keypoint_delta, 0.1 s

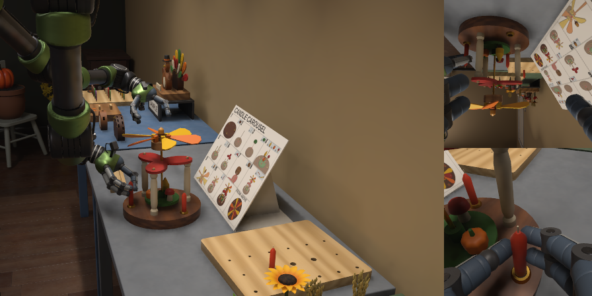R -251 596 1378, 66 45 -60, -65 -4 -76, 7, tips 0 -12 145, 12 11 146, -12 13 146. L -226 464 1716, 38 51 -77, 91 -9 40, 90, tips 0 54 145, 12 -53 146, -12 -53 146. Base. Camera 685, 1 32 95, 100 -3 0

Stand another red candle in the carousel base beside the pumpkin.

R500506500496501495505502505t500512495i500491497m500488495 L500500500504499502496500498t500501500i500500500m500500500 B500500500
